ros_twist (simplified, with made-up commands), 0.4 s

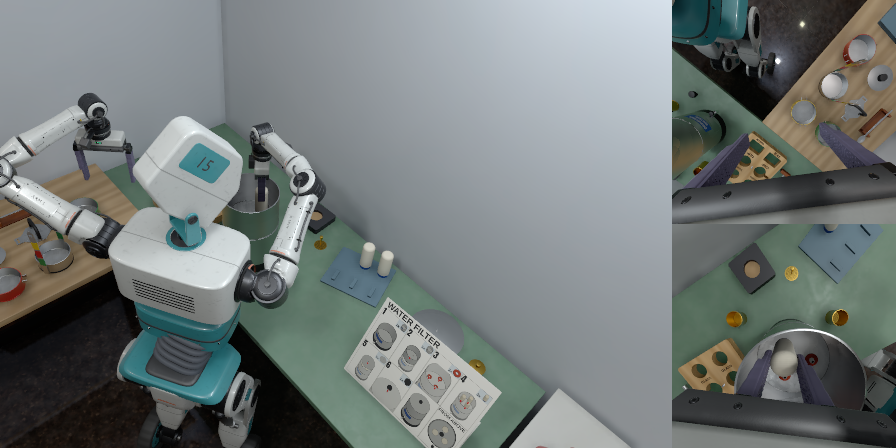R 541 -26 279, 0 0 -100, -94 -35 0, 44. L 301 386 406, 0 0 -100, -32 95 0, 128. Base. Camera -756 -521 1586, 69 11 -72, 28 -95 11

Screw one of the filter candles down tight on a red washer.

right_twist: {linear: {x: 0.000, y: 0.000, z: 0.000}, angular: {x: 0.01, y: -0.01, z: -1.43}}
right_gripper: {position: 0.056}
left_twist: {linear: {x: 0.000, y: 0.000, z: 0.000}, angular: {x: 0.00, y: 0.00, z: 0.00}}
left_gripper: {position: 0.128}
cmd_vel: {linear: {x: 0.000, y: 0.000}, angular: {z: 0.000}}
